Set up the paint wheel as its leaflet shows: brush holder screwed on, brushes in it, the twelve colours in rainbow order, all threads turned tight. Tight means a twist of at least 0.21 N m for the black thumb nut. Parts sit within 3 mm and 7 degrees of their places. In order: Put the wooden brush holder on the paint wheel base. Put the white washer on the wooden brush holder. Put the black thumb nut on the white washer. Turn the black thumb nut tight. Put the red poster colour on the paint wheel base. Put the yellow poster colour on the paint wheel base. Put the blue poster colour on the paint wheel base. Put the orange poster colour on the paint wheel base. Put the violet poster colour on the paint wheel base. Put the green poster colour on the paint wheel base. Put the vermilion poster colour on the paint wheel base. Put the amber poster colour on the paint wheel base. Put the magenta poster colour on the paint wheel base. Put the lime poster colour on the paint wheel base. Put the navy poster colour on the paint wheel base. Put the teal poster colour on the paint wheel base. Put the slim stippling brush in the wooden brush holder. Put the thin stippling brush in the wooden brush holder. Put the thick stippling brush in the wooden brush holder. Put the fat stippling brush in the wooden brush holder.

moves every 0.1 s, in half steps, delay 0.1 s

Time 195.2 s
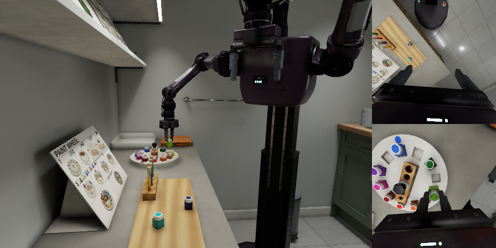C511 R474593597500600500581500558025e526470607 L544498407500600500578500437110e620423419

R497548522
R501534503e482522495
R503514499
hold
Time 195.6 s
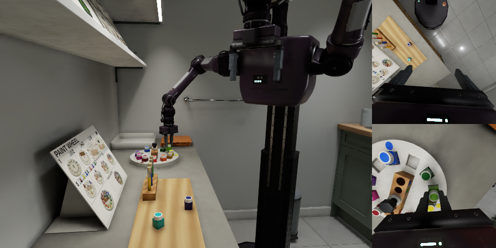C511 R473601600500600500581500559025e522474606 L544498407500600500578500437110e620423418

hold
hold
hold
hold
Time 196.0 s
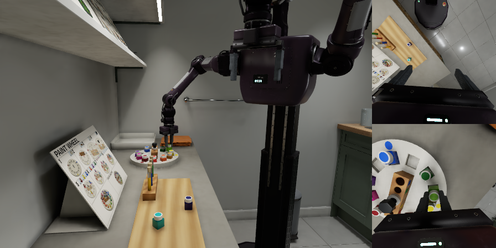C511 R473601600500600500581500558025e522474606 L544498407500600500578500437110e620423418

R502500497
R503500495
hold
hold
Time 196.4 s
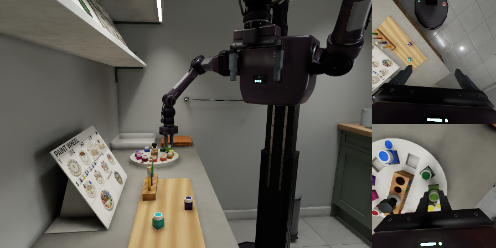C511 R473601599500600500581500558025e522474606 L544498407500600500578500437110e620423418

hold
R502500501500498500500
R502500501497498501500
R503502499
R503506499
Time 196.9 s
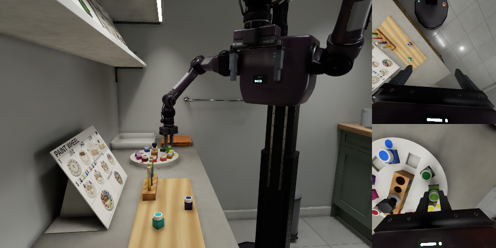C511 R473602599500600499581501559025e522474606 L544498407500600500578500437110e620423418

R503508499
R503510499
R503510499
R502508501
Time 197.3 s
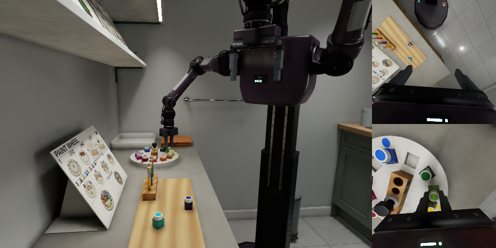C511 R473604599500600499581501559025e520476605 L544498407500600500578500437110e620423418

R502508501
R502508501
R503504502
R502500501502498501500
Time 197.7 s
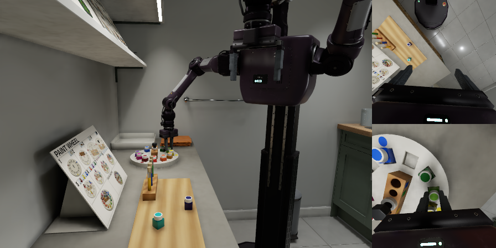C511 R473606599500600499581501559025e519476605 L544498407500600500578500437110e620423418

hold
hold
R502498501500500500500
hold
hold
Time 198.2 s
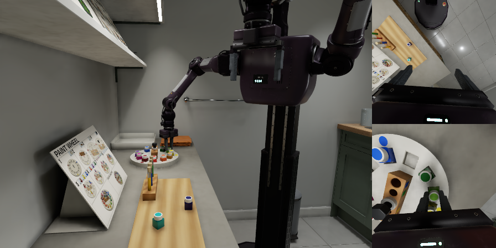C511 R473606599500600499580500560025e519476605 L544498407500600500578500437110e620423418

hold
R502498501502500501515
hold
hold
hold
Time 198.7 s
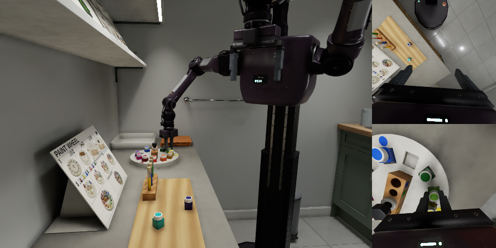C511 R473606599500600500580500559029e519476605 L544498407500600500578500437110e620423418

hold
hold
hold
R503482499
R504458498
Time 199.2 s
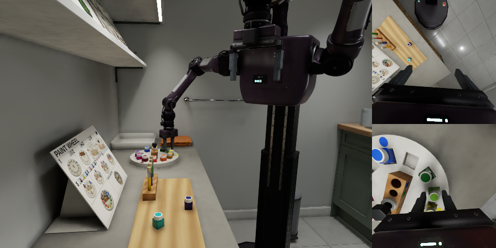C511 R473605599500600500580500560040e520476605 L544498407500600500578500437110e620423418

R512452472500496500500
R520462427500490500500
R522476395500486500500e497498498
R522490383500480500500e481510492
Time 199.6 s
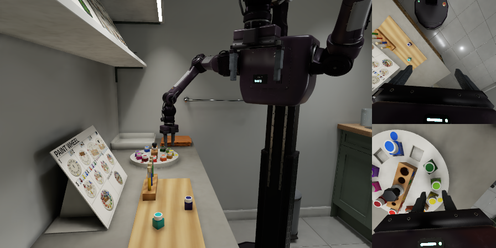C511 R475597589500600500577500564040e523472606 L545498407500600500578500437110e620423418

R524498381500478500500e462514485
R525498382500478500500e454512479
R525498382500478500500e442520471
R527498383500478500500e439522465
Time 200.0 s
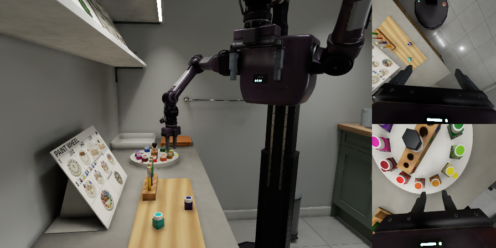C511 R480596562500600500566500575040e514475602 L544499407500600500578500437110e620423418

R525498382498478499500e428520452
R525500382498478499500e422520441
R525498382500478500500e419520427
R525496382500478500500
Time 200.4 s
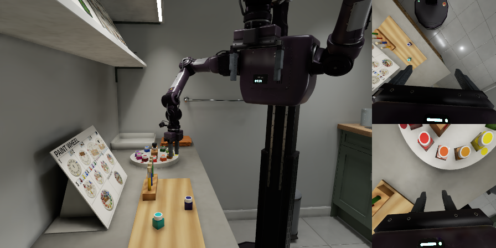C511 R485596536500600500552500586040e497479589 L544498407500600500578500437110e620422418

R525498382500478500500
R525498382500478500500
R527498383500478500500
R526498385500478500500
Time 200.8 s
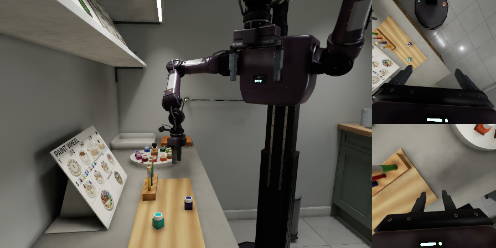C511 R490596509500600500536500593040e482483566 L544498407500600500578500437110e620422418

R525498382500478500500e463514375
R525496382500478500500e474508372
R525496382499478502500e488508374
R525498382499478502500
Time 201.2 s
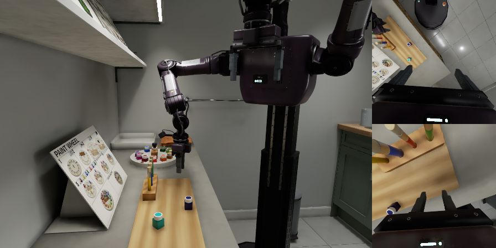C511 R495596483500600500520500598040e476486539 L544498407500600500578500437110e620423418

R525498382500478500500
R524498384500478500500
R523502393498480499500
R521508406498482499500
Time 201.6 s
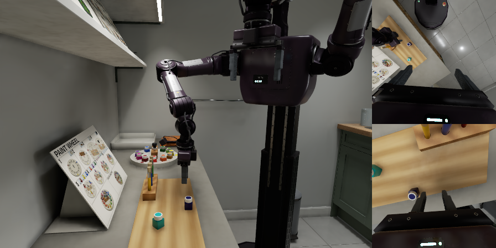C511 R500596457500600500503500600040e480489514 L544498407500600500578500437110e620423418

R514518435499488502500
R508530467
R504526491
hold
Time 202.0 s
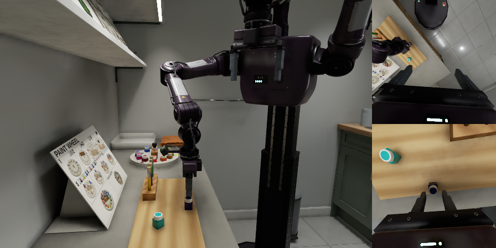C511 R502602444500600501496499600040e485493504 L545499406500600500578500437110e620423418

R501500503
hold
hold
R501506503
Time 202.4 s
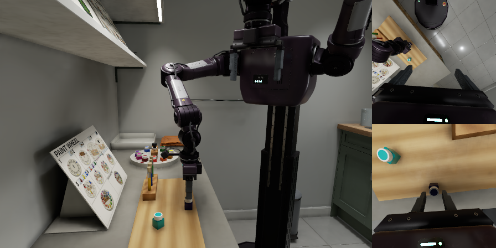C511 R502602444500600500496500600040e485493505 L544498407500600500578500437110e620423418

R499516502e507504490
R499520502500502500500
R500520500
R503514502
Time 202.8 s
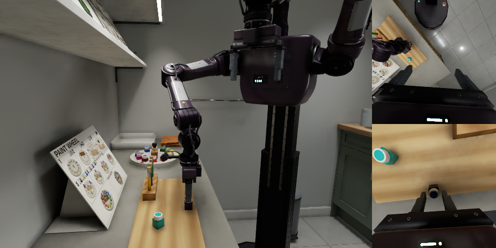C511 R502606444500600500497500600040e486494503 L544498407500600500578500437110e620422418

hold
hold
R502498501
hold
R502498501500500500460
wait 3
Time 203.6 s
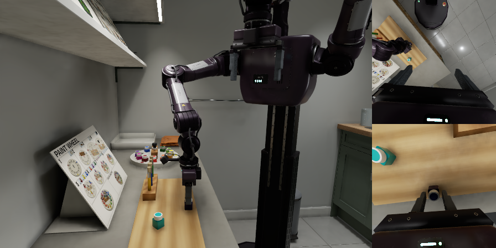C511 R502607444500600500497500600040e486495503 L544498407500600500578500437110e620422418

hold
hold
R502492501
R501468503
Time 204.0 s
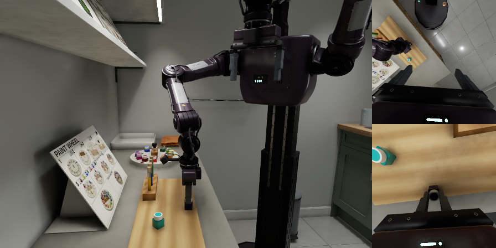C511 R502607445500600500497500600025e486495503 L544498407500600500578500437110e620422418

R497440508
R493414522
R485402541500502500500
R472412563500504500500
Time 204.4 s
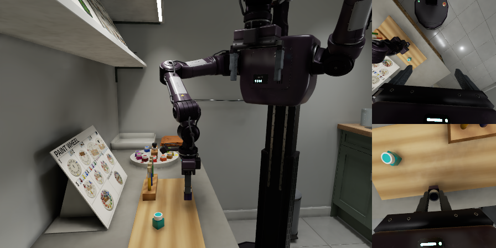C511 R501593447500600499497501600025e480485512 L544499406500600500578500437110e620422418

R461434584501508498500e473456588
R454462599501510498500
R451484607503508499500
R449496610502508501500
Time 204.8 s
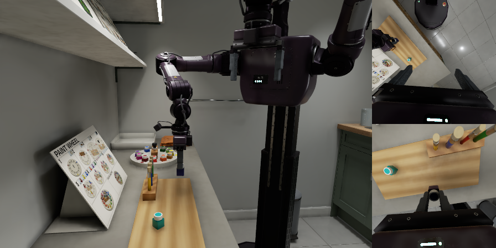C511 R491581467500600500503500600025e476479535 L544498407500600500578500437110e620423418

R450498608500510500500
R451500609500510500500
R451500609500510500500
R451500607502510501500
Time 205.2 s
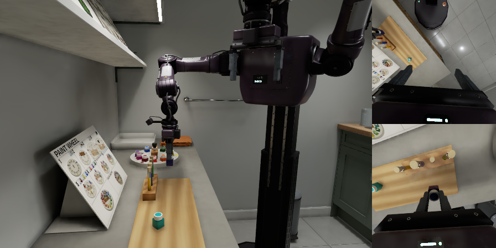C511 R479581491500600499510501599025e480479561 L544498407500600500578500437110e620423418

R451500607502510501500
R451500607500510500500
R451500607500508500500
R450500608502508501500
